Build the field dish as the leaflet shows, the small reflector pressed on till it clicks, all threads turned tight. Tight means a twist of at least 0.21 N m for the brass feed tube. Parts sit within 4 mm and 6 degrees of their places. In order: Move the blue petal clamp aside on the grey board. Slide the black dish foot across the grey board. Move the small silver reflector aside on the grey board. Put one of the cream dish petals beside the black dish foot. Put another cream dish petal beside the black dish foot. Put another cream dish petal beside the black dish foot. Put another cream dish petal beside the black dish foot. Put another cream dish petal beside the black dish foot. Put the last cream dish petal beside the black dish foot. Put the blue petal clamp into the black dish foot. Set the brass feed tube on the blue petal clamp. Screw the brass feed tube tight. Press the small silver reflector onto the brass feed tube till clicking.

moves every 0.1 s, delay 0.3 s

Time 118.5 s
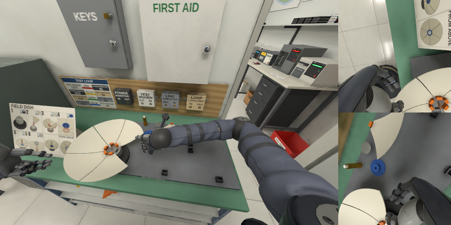C537 R466615343413532539543587524026t516526624i523568625m506567625r490541566l478539560e572580329 L382606310581550530544414524026t515474625i523432626m507433625r490460566l479461560e367570222

hold
hold
R500499501
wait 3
R504494501496505502500
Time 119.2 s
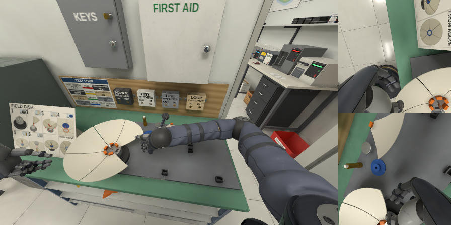C537 R466615344413532539542587524026t516526624i523568625m506567625r490541566l478539560e572580329 L382606310581550530544414524026t515474625i523432626m507433625r490460566l479461560e367570222

R507488504491510504500
R511490507488512505500
R515496511487513505500
R518500513488514506500
R520501514488514507500e519502494
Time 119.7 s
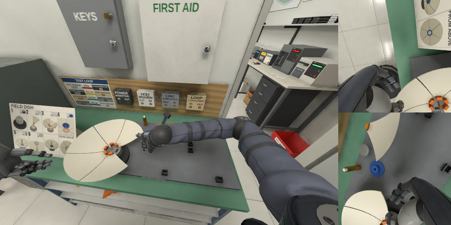C537 R467612345415532543541590515026t516526624i523568625m506567625r490541566l478539560e573580329 L382606310581550530544414524026t515474625i523432626m507433625r490460566l479461560e367570222

R521503514488513508500e522501493
R521504515489513509500
R521504515490513509500
R521505515490513509500
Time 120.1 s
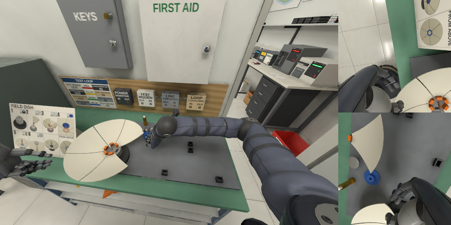C537 R473611349421533552535593493026t516526624i523568625m506567625r490541566l478539560e579580327 L382606310581550530544414524026t515474625i523432626m507433625r490460566l479461560e367570222

R521506515490513510500
R520507514491514511500
R517509511492513511500
R513513509493512510500
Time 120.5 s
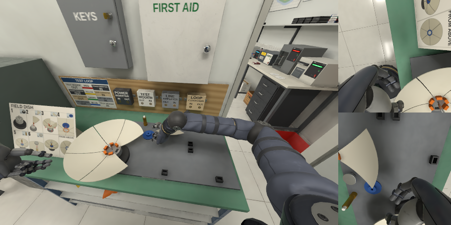C537 R484613357429533563517594470026t516526624i523568625m506567625r490541566l478539560e588582323 L382606310581550530544414524026t515474625i523432626m507433625r490460566l479461560e367570222

R508516506494510509500
R504518503496508507500
R502512500498504504500
hold
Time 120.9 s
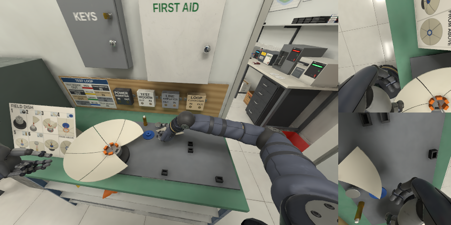C537 R491617363438531572495590456026t516526624i523568625m506567625r490541566l478539560e595585318 L382606310581550530544414524026t515474625i523432626m507433625r490460566l479461560e367570222

hold
hold
hold
hold
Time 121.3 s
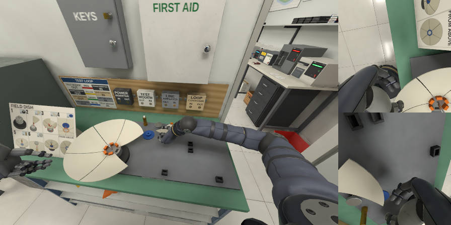C537 R493622364441530575485587453026t516526624i523568625m506567625r490541566l478539560e597588316 L382606310581550530544414524026t515474625i523432626m507433625r490460566l479461560e367570222

hold
R500500500
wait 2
R499509500
R499517500
R501519501
R503516504e501502498
R505513509
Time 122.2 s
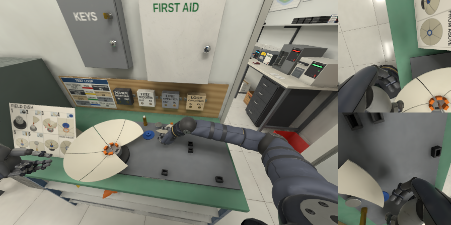C537 R493625364441530575486587453026t516526624i523568625m506567625r490541566l478539560e597589316 L382606310581550530544414524026t515474625i523432626m507433625r490460566l479461560e367570222

R507511514
R508510515
R508509515t499502500i500497500m500497500
R507508513t500503500i500498500m500499500
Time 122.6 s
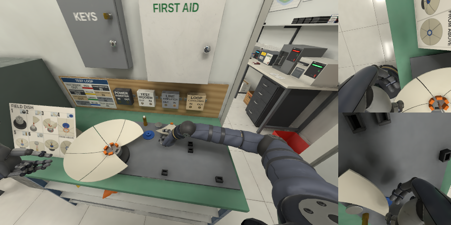C537 R494631366441530575486587454026t516526624i523568625m506567625r490541566l478539560e597590315 L382606310581550530544414524026t515474625i523432626m507433625r490460566l479461560e367570222

R505505509t500501500i500498500m500498500
R503502504t500504500i500498500
Rt501511497i500494498m500495498r500500498l501500498
Rt500502500i500499500m500499500r500499500l501500500
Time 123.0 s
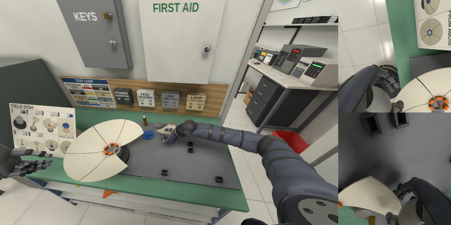C537 R497635373441530575486587453022t515528624i523566625m506566625r490541566l478539560e597590314 L382606310581550530544414524026t515474625i523432626m507433625r490460566l479461560e367570222

Rt500505499i500497500m500497500r500500498l500500498
Rt499498502i500499501m500498502r500500502l500500501
Rt499500501i500497500m500497501
Rt500500501i500496500m500496500
Rt500503500i500496500m500495500
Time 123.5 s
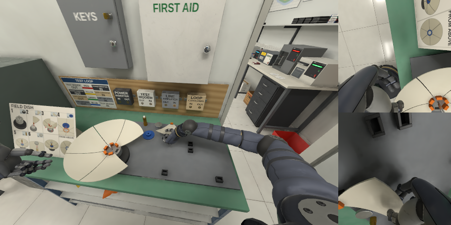C537 R498635373441530575486587453014t516534623i523562625m506563624r490540565l479539559e597590314 L382606310581550530544414524026t515474625i523432626m507433625r490460566l479461560e367570222

Rt500504500i500496500m500495500
Ri500496500m500495500
Rt500503500i500496500m500495500
Rt500503500i500496500m500495500
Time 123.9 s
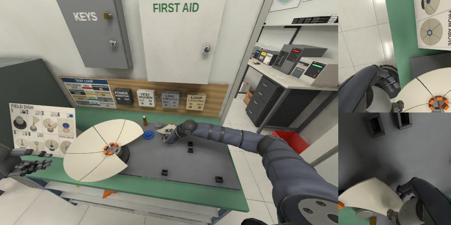C537 R498635373441530575486587453008t515535624i523558625m506558625r490540566l479539560e597590314 L382606310581550530544414524026t515474625i523432626m507433625r490460566l479461560e367570222

Rt500501500m500499500
R500500500t501507498i499498499m500497498r500500499l500500499
Rt502515494i499495497m499494495r500500497l500500497
Rt502519492i498493496m499491495l501500497
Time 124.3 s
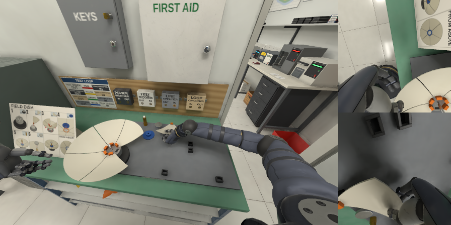C537 R497635373441530575486587453001t515538624i524553625m506553626r490540566l479539560e597590314 L382606310581550530544414524026t515474625i523432626m507433625r490460566l479461560e367570222

Rr500500497
Ri498492497m500490495r500500497l501501497
hold
Rr500500497l500500498
Rr500500497l500500498
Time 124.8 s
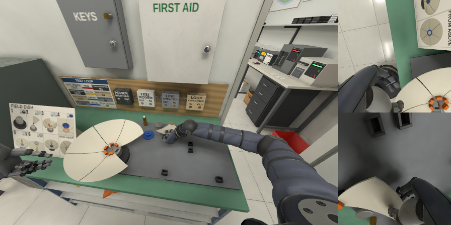C537 R498635373441530575486587453000t515540623i523553624m506553625r490540563l479539557e597590314 L382606310581550530544414524026t515474625i523432626m507433625r490460566l479461560e367570222

R499499499502501499500
R499497498504501498500r500501497l500501498
R499494498505500497500
R499491498505500497500
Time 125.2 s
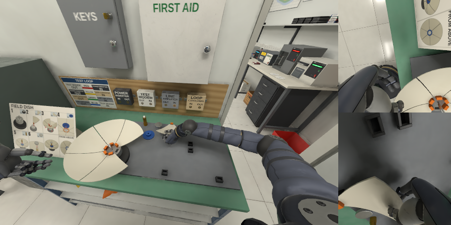C537 R497635373441530575486587453000t515540624i523552625m508553625r491540560l479540554e597590314 L382606310581550530544414524026t515474625i523432626m507433625r490460566l479461560e367570222

R498486497504500498500r499501499l500501499
R499482498503500499500
R500475499
R501472501t500517493m498493496r500502499
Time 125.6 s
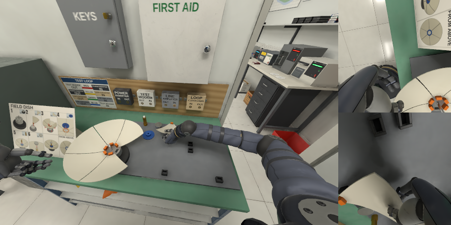C537 R497633373442527577489591459000t516540624i523553625m507552625r491541557l479541552e597590314 L382606310581550530545414524026t515474625i523432626m507433625r490460566l479461560e367570222

R500480501
R500493500
hold
hold
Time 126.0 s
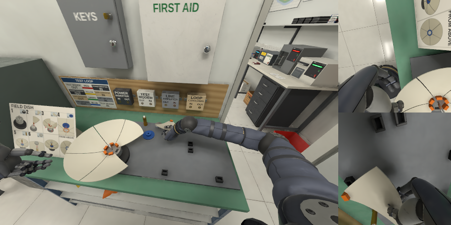C537 R497623373443526578490592462000t517540624i523554625m507551624r490542556l478541551e597587316 L382606310581550530544414524026t515474625i523432626m507433625r490460566l479461560e367570222

R500486498500494499500
R499473496500487499500e506481504
R498471495500483499500
R497477492499481498500
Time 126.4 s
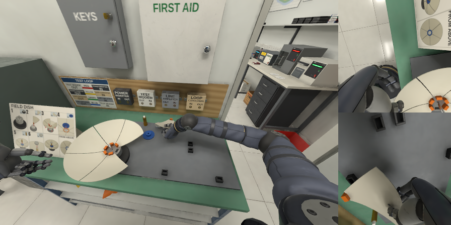C537 R497622373443526578490592462000t516540624i523554625m506551624r490543556l478541551e597587316 L382606310581550530544414524026t515474625i523432626m507433625r490460566l479461560e367570222

R496480491499481498500
R495481490500481498500
R494481487500481498500t499517493i498490496m500494497
R494480485500480498500
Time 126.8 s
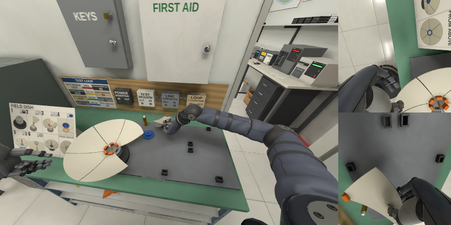C537 R496611370427528562501592460000t516540624i523554625m506551624r490543556l478541551e600579318 L382606310581550530544414524026t515474625i523432626m507433625r490460566l479461560e367570222

R493481484500480498500
R491480483500481498500
R490481481500481498500
R489481480501481498500
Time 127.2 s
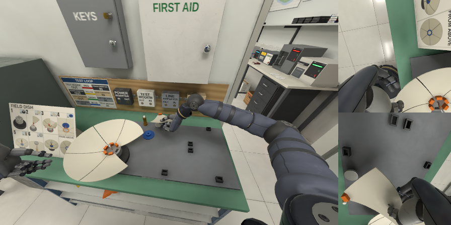C537 R493603363413531539515591462000t516540624i523554625m507551624r490543556l478541551e599576319 L382606310581550530544414524026t515474625i523432626m507433625r490460566l479461560e367570222

R487481478501481498500
R484482477501481498500
R481486475501481498500
R478491474501481498500
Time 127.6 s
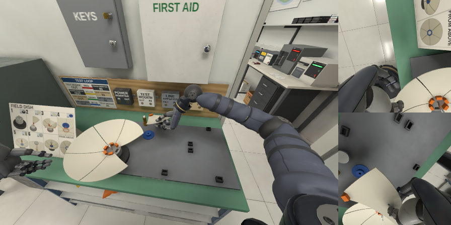C537 R489595354407533513528591468000t516540624i523554625m507551624r490543556l478541551e595573322 L382606310581550530544414524026t515474625i523432626m507433625r490460566l479461560e367570222

R474498475501481499500
R471507477501481499500
R468517480501481499500
R468524482501481499500
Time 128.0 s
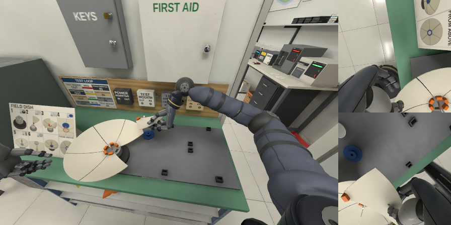C537 R481589342408536486538590479000t516540624i523554625m507551624r490543556l478541551e586571327 L382606310581550530545414524026t515474625i523432626m507433625r490460566l479461560e367570222

R473529485501483499500t498517493m499494497
R479531489502486499500
R488529493501491499500
R496523496501496500500
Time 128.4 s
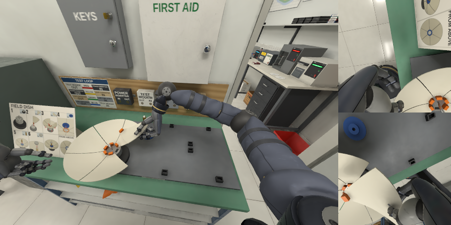C537 R468595332416538461544589492000t516540624i523554625m507551624r490543556l478541551e571574331 L382606310581550530545414524026t515474625i523432626m507433625r490460566l479461560e367570222

R500513499
R501504500500500500500
R500500500500500500500
hold
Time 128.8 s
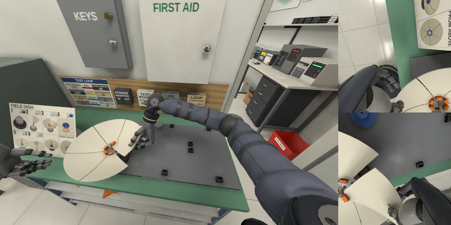C537 R462607328423539449546589500000t516540623i523554625m507551624r490543556l478541551e563579331 L382606310581550530544414524026t515474625i523432626m507433625r490460566l479461560e367570222

R500500500
R500503500499500499500
R500506500498500499500
R500507500498500499500
